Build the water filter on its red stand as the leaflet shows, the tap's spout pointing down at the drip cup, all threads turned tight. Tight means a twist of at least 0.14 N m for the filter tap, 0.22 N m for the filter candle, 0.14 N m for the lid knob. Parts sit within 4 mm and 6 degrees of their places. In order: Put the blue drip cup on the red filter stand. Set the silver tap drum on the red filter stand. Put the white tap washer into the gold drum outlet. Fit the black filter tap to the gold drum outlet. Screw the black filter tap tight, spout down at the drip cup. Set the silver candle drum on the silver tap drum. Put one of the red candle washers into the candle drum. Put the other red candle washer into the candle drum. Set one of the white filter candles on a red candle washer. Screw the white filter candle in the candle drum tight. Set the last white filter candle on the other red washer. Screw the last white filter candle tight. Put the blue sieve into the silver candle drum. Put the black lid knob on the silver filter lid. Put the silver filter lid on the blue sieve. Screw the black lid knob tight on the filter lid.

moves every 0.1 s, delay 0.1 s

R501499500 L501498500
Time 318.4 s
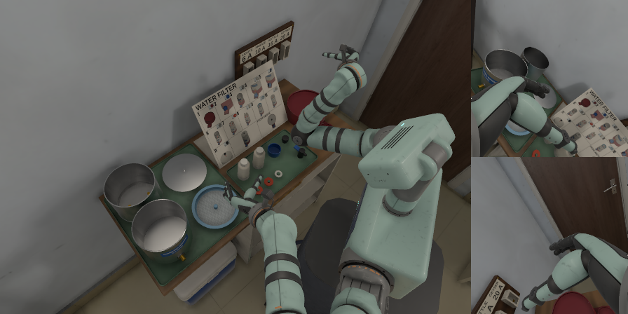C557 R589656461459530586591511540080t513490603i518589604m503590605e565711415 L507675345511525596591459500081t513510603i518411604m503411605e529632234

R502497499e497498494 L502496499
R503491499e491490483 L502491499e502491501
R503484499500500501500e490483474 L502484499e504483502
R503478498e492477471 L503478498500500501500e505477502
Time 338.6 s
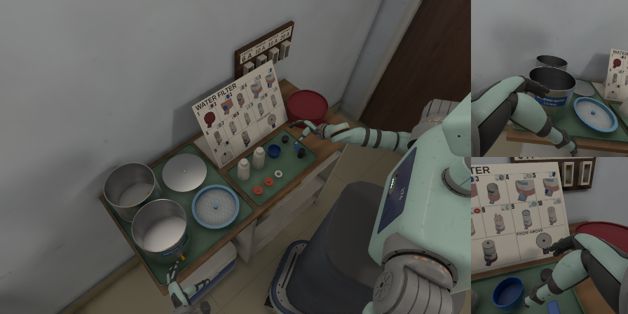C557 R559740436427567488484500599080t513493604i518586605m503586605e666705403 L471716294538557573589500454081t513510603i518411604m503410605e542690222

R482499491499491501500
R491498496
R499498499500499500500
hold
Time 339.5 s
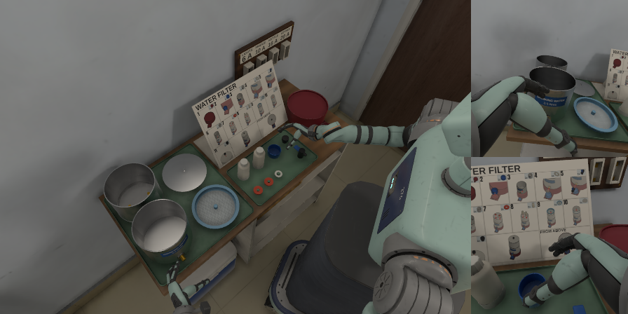C557 R553741432428567480473500596080t513493604i518586605m503586605e663705406 L471716294538557573589500454081t513510603i518411604m503410605e542690222

R488521496
R486526496
R487525496500499500500
R491522497e486506495
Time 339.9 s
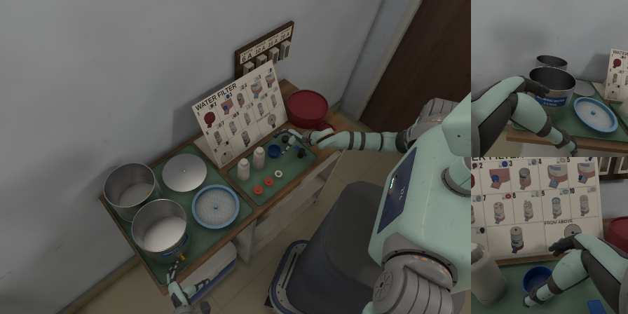C557 R547751430428567480473500596080t513493604i518586605m503586605e655709402 L471716294538557573589500454081t513510603i518411604m503410605e542690222

R495517498e490504496
R499513499
R501507500
hold
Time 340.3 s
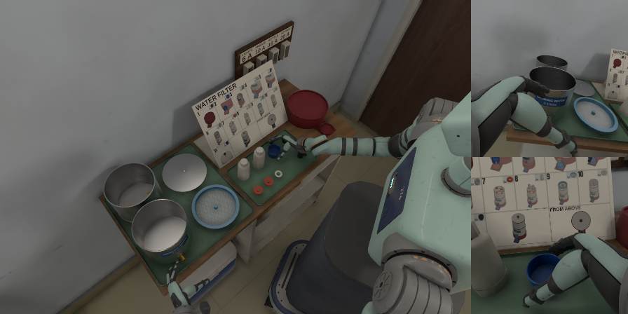C557 R545759430429567479472500596080t513493604i518586605m503586605e652711400 L471716294538557573589500454081t513510603i518411604m503410605e542690223

hold
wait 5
R502498500t500505500i500495500m500495500
R502498500500501500500t500506500i500494500m500494500
R501498500i500494500m500494500
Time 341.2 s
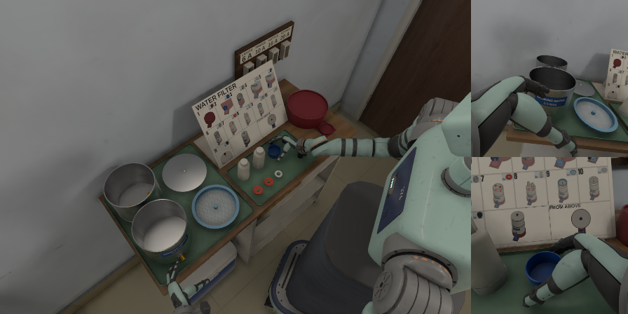C557 R545759430429567479473500596075t513496605i518583605m504583605e652711400 L471716294538557573589500454081t513510603i518411604m503410605e542690223

Rt500505500i500494500m500495500
Rt500505500i500494500m500495500
Rt500506500i500494500m500495500
Rt500506500i500494500m500495500
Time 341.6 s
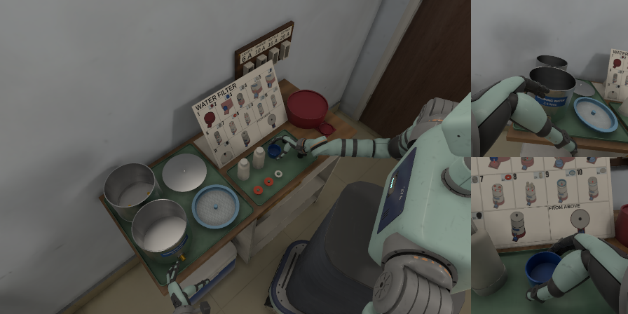C557 R545759430428567480473500596061t513502604i518575605m504577605e652711399 L471716293538557573589500454081t513510603i518411604m503410605e542690223

Rt500505500i500494500m500495500
Rt500501500i500498500m500495500
Ri500500501m500495500
R501497501t500505500i500497500m500499500
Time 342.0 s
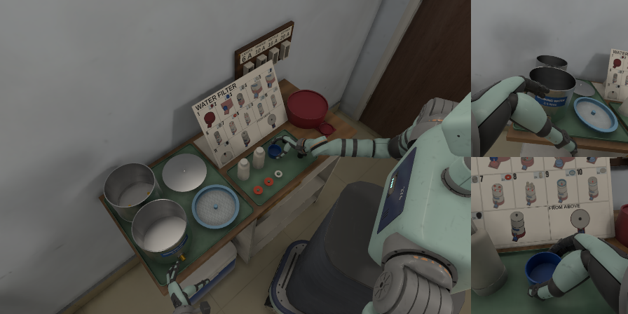C557 R545759430428567480473500596055t513504604i518572605m504571605e652711399 L471716293538557573589500454081t513510603i518411604m503410605e542690223

R501489501t500512500i500493500m500499500
R501477500t500517499i500490499m500498499
R501469499m500496499
R501465500501499500500t501515499i500490499m500494499e508492513
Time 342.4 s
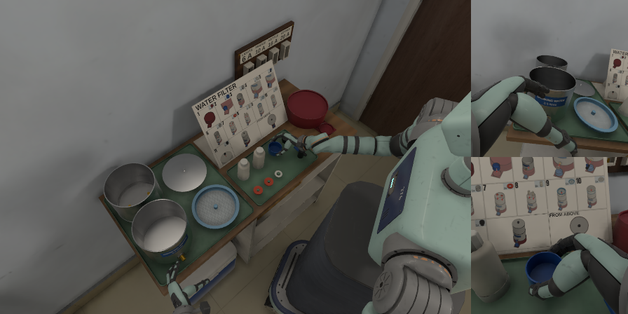C557 R545751430429567480473500596052t512506604i518571605m504572605e654710402 L471716294538557573589500454081t513510603i518411604m503410605e542690223

R501473500e505493511
R501488500e502497505
hold
hold
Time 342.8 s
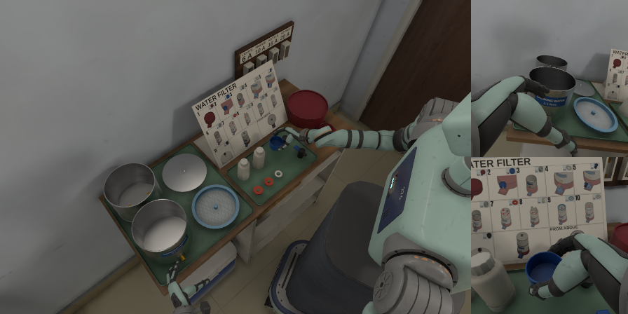C557 R545744430429567480472500596052t513506604i518570605m504572605e656708405 L471716294538557573589500454081t513510603i518411604m503410605e542690223

R501497500
R505487502499503501500
R512478504499506501500
R524482508500511500500
R536491513500516500500e521504474
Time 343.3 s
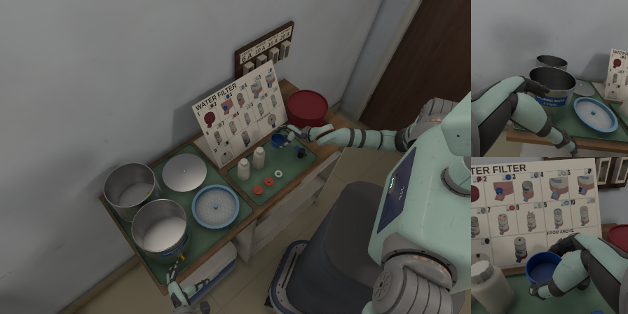C557 R548738431427567484479500598052t513506604i518570605m504572605e660708401 L471716294538557573589500454081t513510603i518411604m503410605e542690223

R541496514500518500500e521504469
R542499515501519500500e518504467
R542500515501520500500e514503466
R541500515500520500500e511502467
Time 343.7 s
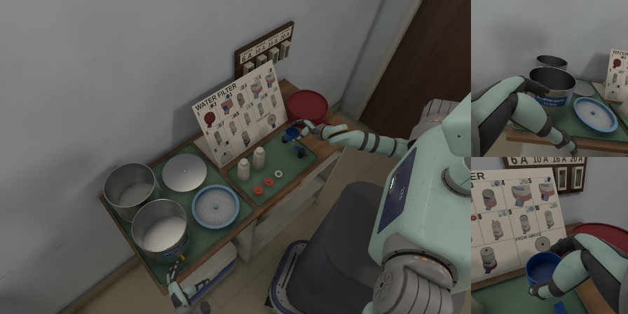C557 R566737438426567505506500600052t513506604i518570605m504572605e668709388 L471716293538557573589500454081t513510603i518411604m503410605e542690222

R540500515500519500500e508502469
R541501516500519500500e505502470
R542502517500520500500e503501473
R542504518500519500500e502500478
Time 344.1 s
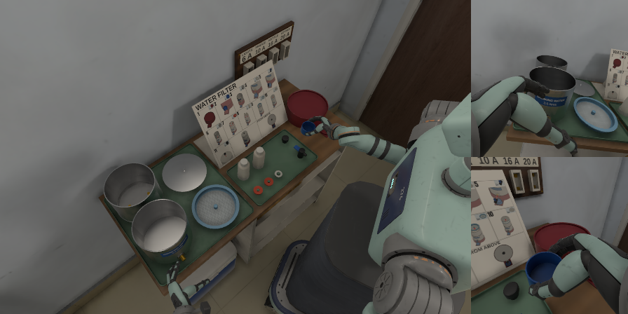C557 R584737446430567525534501594052t513506604i518570605m504572605e672710376 L471716293538557573589500454081t513510603i518411604m503410605e542690222

R541511522500516500500e503499486
R539517525500514499500e503498496
R533520525499509499500t502515499i499491499m500495500
R525521523499504499500
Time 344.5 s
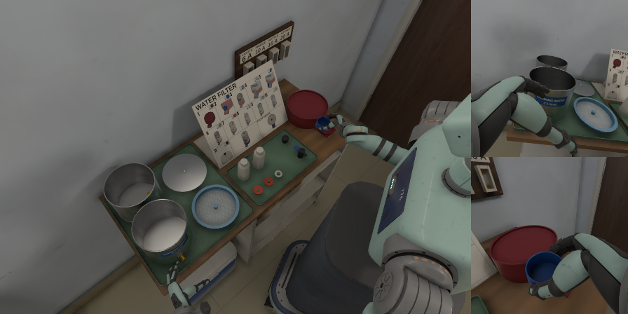C557 R602743456438567540555501584052t513506604i518570605m504572605e674708374 L471716293538557573589500454081t513510603i518411604m503410605e542690223

R517519518499502499500
R512514513
R507506507
hold
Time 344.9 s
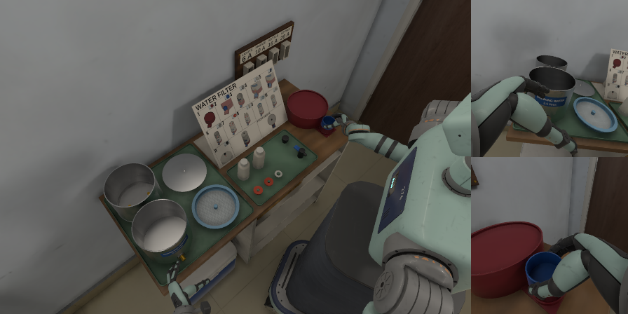C557 R609751464439568541557501582052t514506604i518571605m503572605e675708377 L471716294538557573589500454081t513510603i518411604m503410605e542690223

R500499500
hold
hold
R501499500499500500500
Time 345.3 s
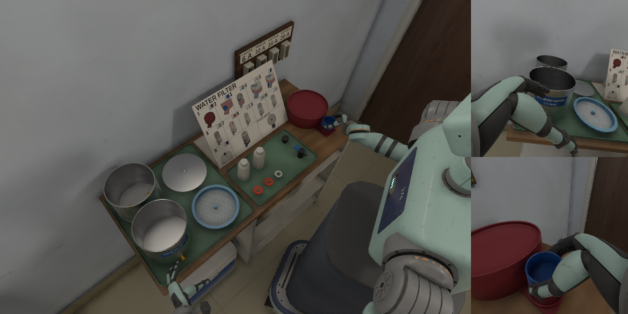C557 R609751464439568541557501582052t514506604i518571605m503572605e674708377 L471716293538557573589500454081t513510603i518411604m503410605e542690223

R501504500
R500512500499500498500
R500515500e496503503
R500512500
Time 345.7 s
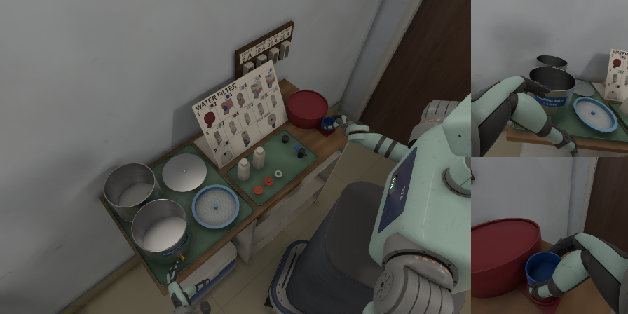C557 R609755464441570540557501582052t514506604i518571605m503572605e673709377 L471716293538557573589500454081t513510603i518411604m503410605e542690223

R500507501
R500505500
R501504500
Rt500515499
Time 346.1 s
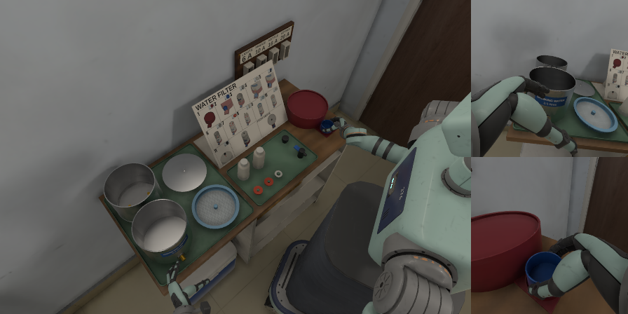C557 R608758464441570540557501582052t514506604i518571605m504571605e672709377 L471716293538557573589500454081t513510603i518411604m503410605e542690222

hold
hold
Rt500511500i500493500m500497500
Rt500504500i500498500m500499500
Rt500499500i500501500m500501500
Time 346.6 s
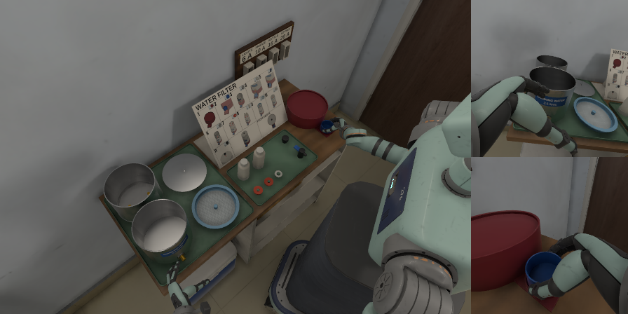C557 R609759464441570540557501582053t514506605i518571605m504571605e672709377 L471716293538557573589500454081t513510603i518411604m503410605e542691222

Rt500499500i500501500
Rt500498500i500502500m500502500
Rt500498500i500502500m500503500
Rt500495500i500507500m499507500
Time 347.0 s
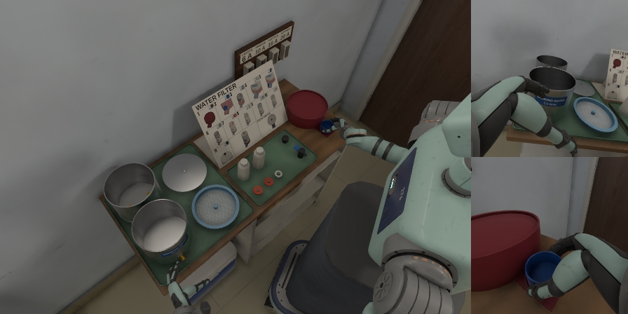C557 R609759464441570540557501582056t514504604i518573605m505572605e672709377 L471716293538557573589500454081t513510603i518411604m503410605e542691222

Rt500491500i500511500m499514500
Rt499492500m498515500
Ri500505500m498516500
R501501501t499499500
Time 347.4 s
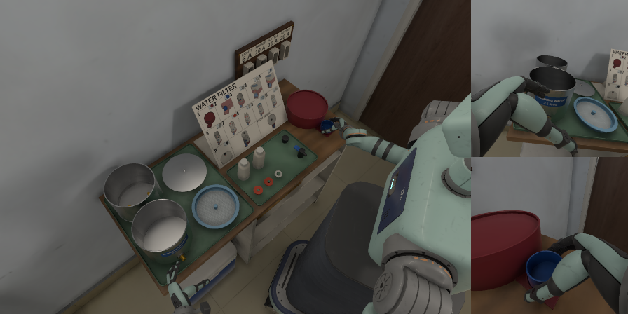C557 R609759464441570540557501582076t513495605i518584605m504583605e672709377 L471716293538557573589500454081t513510603i518411604m503410605e542691222

Rm500499500
Rm500495500
Rm500494500
hold
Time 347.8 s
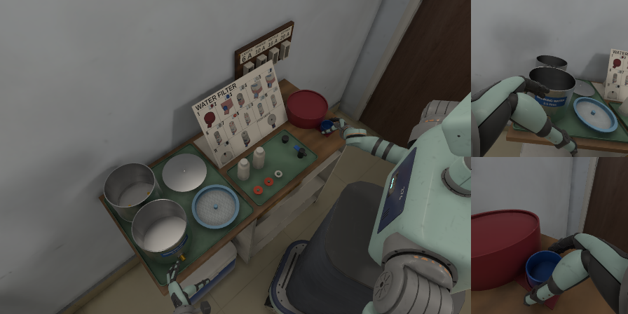C557 R609759464441570540557501582077t512495605i518584605m503586605e672709377 L471716294538557573589500454081t513510603i518411604m503410605e542691222

hold
hold
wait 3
R500500500
hold
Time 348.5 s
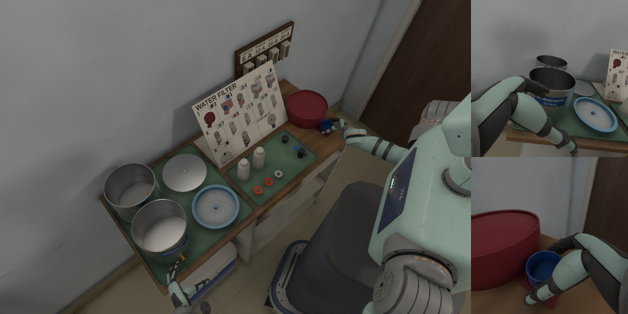C557 R609759464441570540557501582076t512495605i518584605m503584605e672709377 L471716293538557573589500454081t513510603i518411604m503410605e542691222

hold
hold
R503485499t500495499i500505499m500506501
R505471497t500494499
R503460493500498500500m500505500e519488500
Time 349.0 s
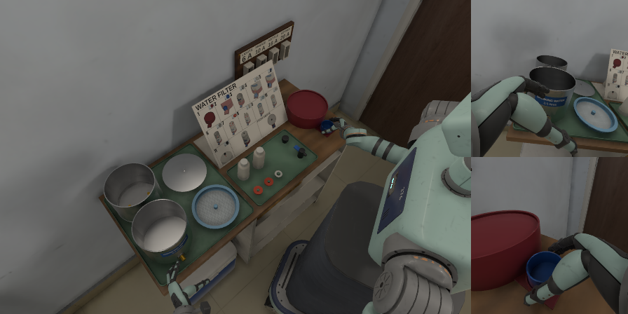C557 R609755463441570540557501582080t512493604i518587605m503587606e675708376 L471716294538557573589500454081t513510603i518411604m503410605e542691222

R500453490500494501500e524484504
R493457486500489501500e525482507
R485464483500484502500e524481512
R481469482500482502500e523480517
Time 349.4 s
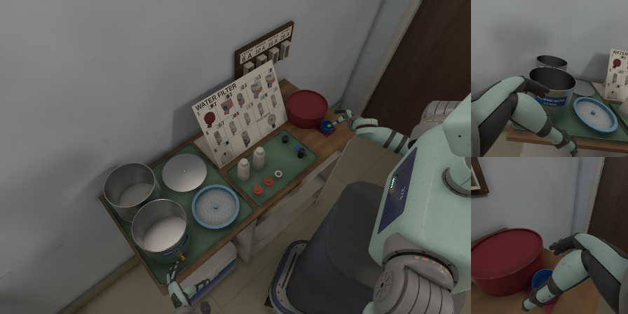C557 R607737458436570532546502589080t512489603i518589604m503590605e685700380 L471716293538557573589500454081t513510603i518411604m503410605e542690223

R479473481500481502500
R478475480499481503500
R477476479499481503500
R475477477500481502500
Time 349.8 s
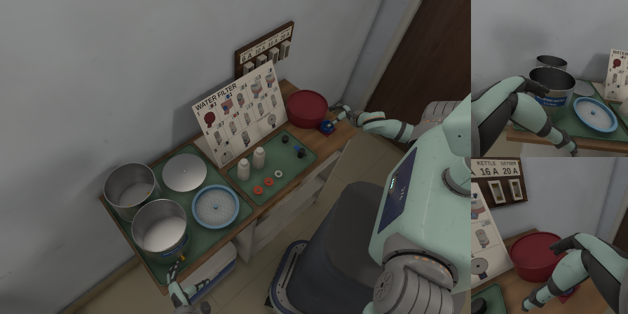C557 R598725448427568512520504598080t512489603i518589604m503590605e692692388 L471716293538557573589500454081t513510603i518411604m503410605e542690223

R472478475500481502500e505483529
R469481472499481503500e499487530
R466485469499482503500e492495526
R464490467499484502500
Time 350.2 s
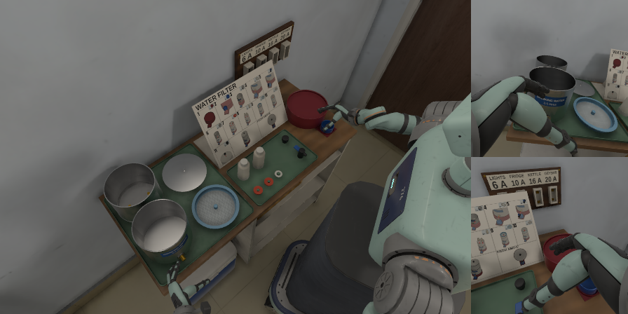C557 R585716435425565491492504600080t512489603i518589604m503590605e691688400 L471716293538557573589500454081t513510603i518411604m503410605e542691222

R463494465499485502500
R463498464500486502500
R463499464500487502500e471518512
R463499465499488501500e467518512
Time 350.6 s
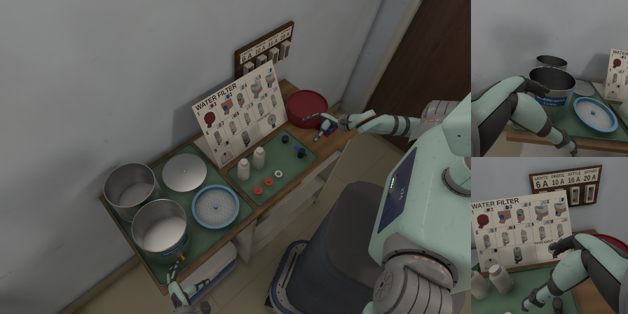C557 R569715419427563475470504595080t512489603i518589604m503590605e680695405 L471716294538558573589500454081t513510603i518411604m503410605e542690222

R463500465499488501500e465518510
R462500464500488502500e463518507
R463500464500488502500
R463499464499487502500
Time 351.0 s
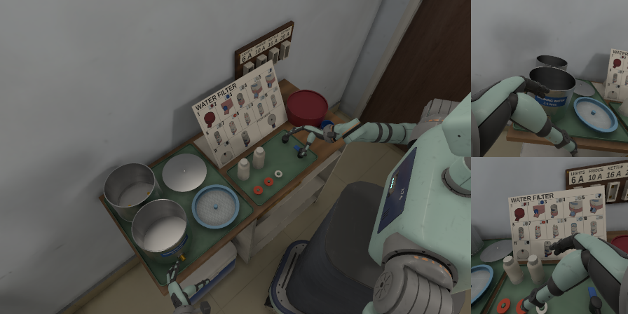C557 R552715402431562462454504589080t512489603i518589604m503590605e664704407 L471716294538558572589500454081t513510603i518411604m503410605e542690223

R462500464499487501500
R462500464500488501500
R463499464500488502500e456508502
R463499464499488502500e455505502
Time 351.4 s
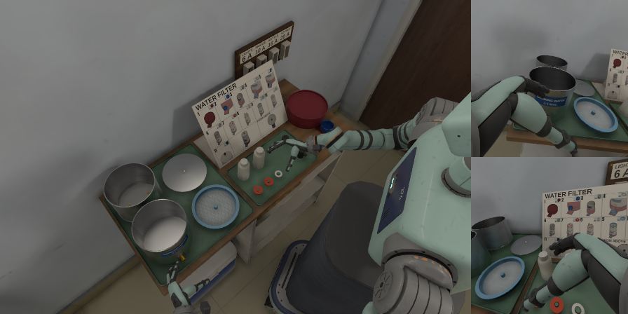C557 R536715385439561449438503579080t512489603i518589604m503590605e645709408 L471716294538557573589500454081t513510603i518411604m503410605e542690222

R463500464499488501500e454503499
R462499464500488501500e454500498
R462499463500488502500e454497497
R463499463500488502500e454495496
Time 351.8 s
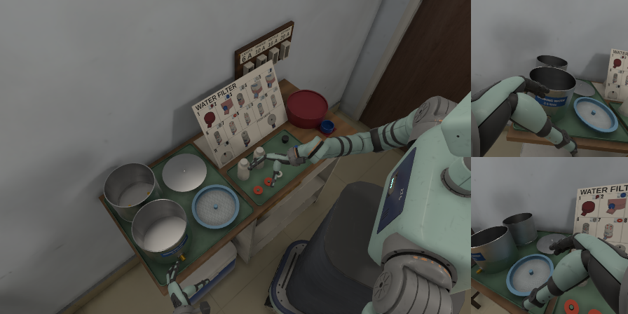C557 R520716369448560439425502566080t512489603i518589604m503590605e625709406 L471716293538557573589500454081t513510603i518411604m503410605e542690222

R463499464499488502500e454492495
R465499466499489501500e456489494
R467499469500490501500e459487493
R472499474500491502500e464488493
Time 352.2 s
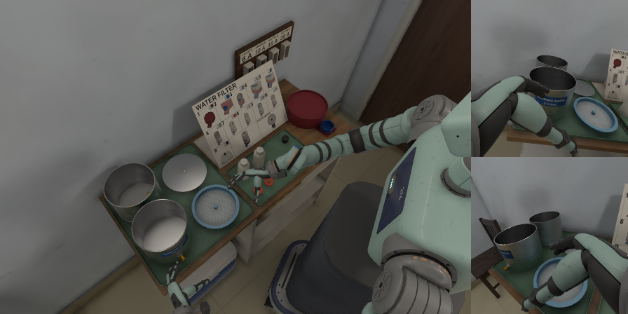C557 R504716352459558430414501552080t512489603i518589604m503590605e606705403 L471716293538557573589500454081t513510603i518411604m503410605e542690222

R478499479500493501500e471489494
R488498488e482493496
R497498496500499501500e494497498
hold
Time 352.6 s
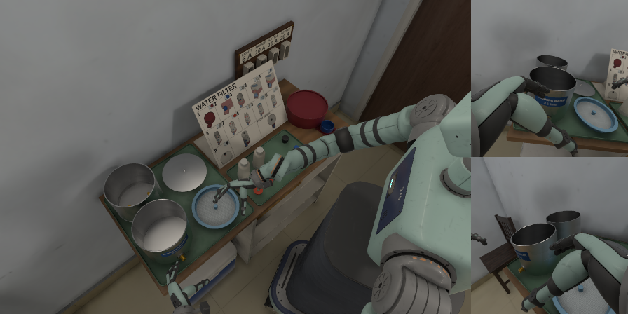C557 R496716344464558427410500544080t512489603i518589604m503590605e598702402 L470716293538557573589500454081t513510603i518411604m503410605e542690222

hold
hold
hold
B501503497
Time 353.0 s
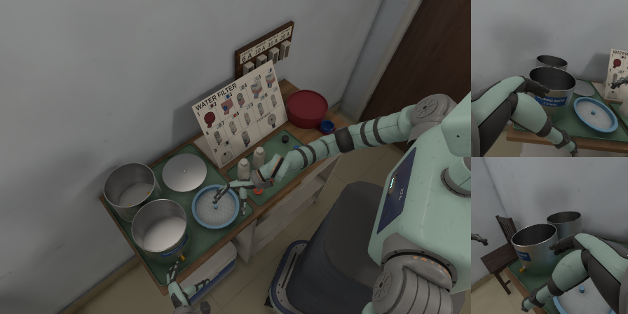C557 R497716344464557427410500544080t512489603i518589604m503590605e598702402 L471716293538557573589500454081t513510603i518411604m503410605e542690222

B504511489
R500499500 B509523479
B514534468
B519543459
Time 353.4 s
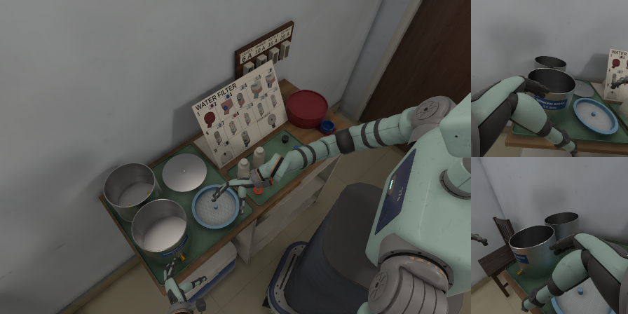C557 R494716346460557428412500548080t512489603i518589604m503590605e596702396 L466715296541558570586500450081t513510603i518411604m503410605e528690221

B522550452
B524555448
B525557446
B525556446
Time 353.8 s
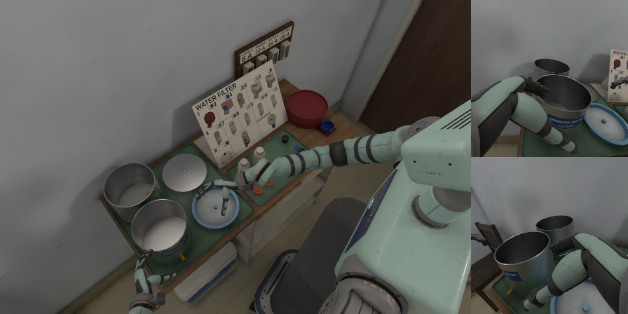C557 R478716347450558435421500561080t512489603i518589604m503590605e587702382 L442716302551557564578500437081t513510603i518411604m503410605e494690219

B523552449
B520546455
B517538464
B512529473
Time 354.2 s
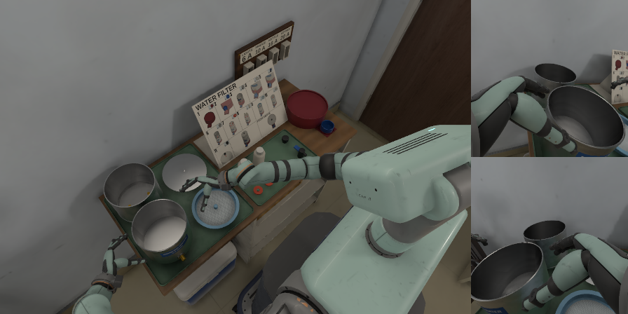C557 R464717353441558443431500572080t512489603i518589604m503590605e579702372 L422717313561557555568500426081t513510603i518411604m503410605e463690223

B507517484
hold
hold
hold
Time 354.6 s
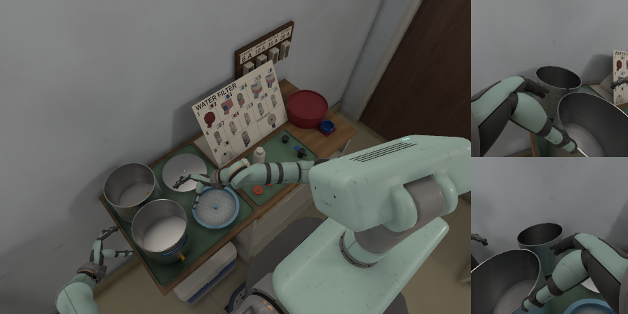C557 R461717354439558446434500575080t512489603i518589604m503590605e578702369 L417716317563557553565500424081t513510603i518411604m503410605e457690224

hold
hold
hold
hold
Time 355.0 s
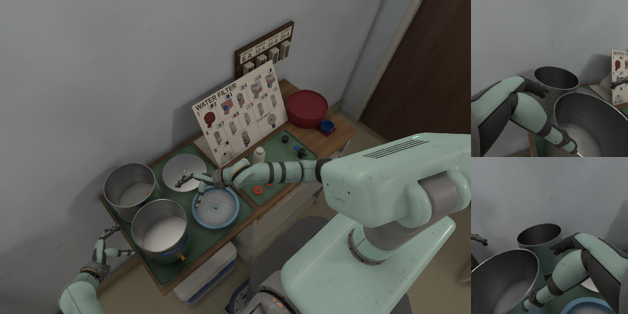C557 R461716355439557446434500575080t512489603i518589604m503590605e577702369 L418716317562557553565500424081t513510603i518411604m503410605e457690225

hold
hold
R502509498 L505509500
R499522495 L506522499500499500500
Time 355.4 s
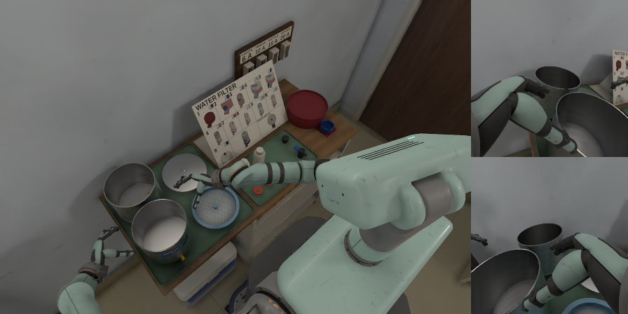C557 R461717354439557446434500575080t512489603i518589604m503590605e577702368 L418717317562558553565500424081t513510603i518411604m503410605e458691225

R497530494500499500500 L507530499500498500500
R497532493 L508532499500498500500
R495526491 L511526503
R492517489 L514517507500499501500
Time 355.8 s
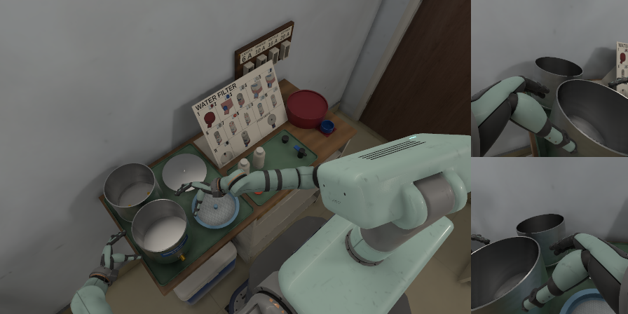C557 R459731352439558445433500574080t512489603i518589604m503590605e575705363 L421730317562557554566500425081t513510603i518411604m503410605e463697227

R491507490 L514507508
R492500491 L512500508
R496498494 L508499505
R499498497 L505499503i502503501
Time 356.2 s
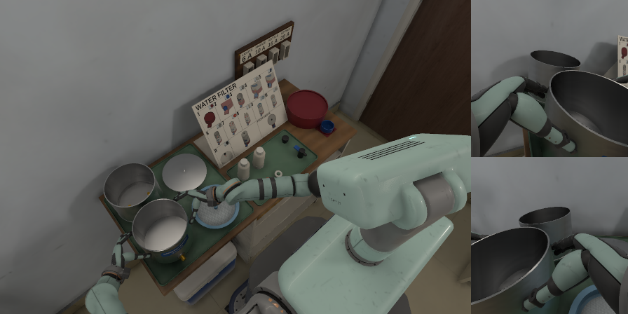C557 R455734348439558445433500574080t511488603i516592603m503590605e572705359 L425734320560558555567500426081t512511603i516408603m503410605e465699227

Rt502502501i502497501
Ri502496501 Li503506503
Rt502507502i502497501m500497500 Li502508503m500503500
Rt502503501m500495500 Li502507503m500505500
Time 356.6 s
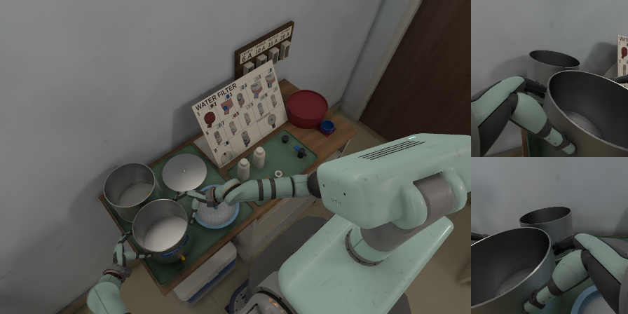C557 R455734348439558445433500575080t511487602i517591603m503590605e572705359 L426734320560558555567500426081t512512603i516407603m503411605e465699227

Ri501498501m500495500 Li502504502m500505500
Rm500495500 Li502503501m500505500
Rm500495500 Lt501496501m500501500
Rt502514504i501489504m500499501 Lt501490503i501507502m500502500
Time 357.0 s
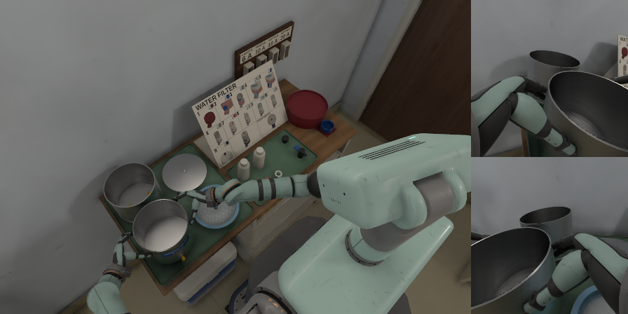C557 R455734348439558445433500574080t511486602i516592603m503585605e572705359 L425734320560558555568500426081t512513602i516409603m503415605e465699227

Rt502516504
Ri501489503m501498500
R499496498 L504497501m500502501
R499485498 L504485501
